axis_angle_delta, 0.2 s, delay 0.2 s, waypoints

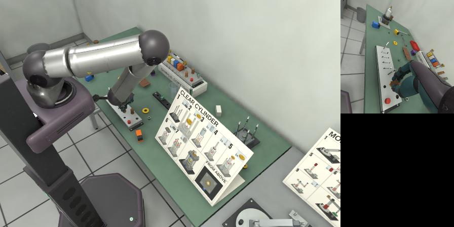R 338 8 94, 4 2 -100, 79 62 4, 7, tips 15 33 124, 24 55 126, 7 56 125, -10 42 56, -22 41 51. Base. Camera -189 -688 1009, 52 40 -75, 61 -79 0

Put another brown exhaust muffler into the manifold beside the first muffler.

position: -0.7 0.1 -2.7; rotation: 0.05 0.16 0.99 2.4; gripper: 0.0; thumb: 0.2 1.8 -0.6; index: -0.2 -1.1 -0.4; middle: -0.1 -0.9 -0.4; ring: 0.0 -0.1 0.1; little: 0.0 0.0 0.0
base: 0.0 0.0 0.0
